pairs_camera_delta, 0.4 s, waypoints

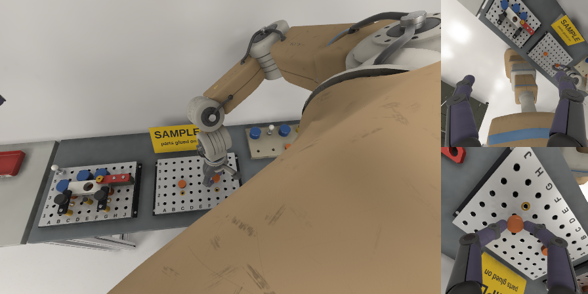R -15 101 695, 0 49 87, -63 68 -38, 23, tips 0 -19 146, 0 20 146. L -343 -16 233, 0 50 87, 66 -65 38, 126, tips 0 75 146, 0 -74 147. Base. Head -49 60. Camera 723, 0 -50 -87

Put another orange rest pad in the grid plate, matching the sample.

R: position x=+1 y=+2 z=+5 rotation rx=+0.0 ry=-0.1 rz=+0.1 grip=-15 thumb thumb_x=+0 thumb_y=+10 thumb_z=-4 index index_x=+0 index_y=-16 index_z=-6 | L: position x=+0 y=+0 z=+0 rotation rx=+0.1 ry=+0.0 rz=+0.0 | base forward=+0 left=+0 turn_left=+0.0
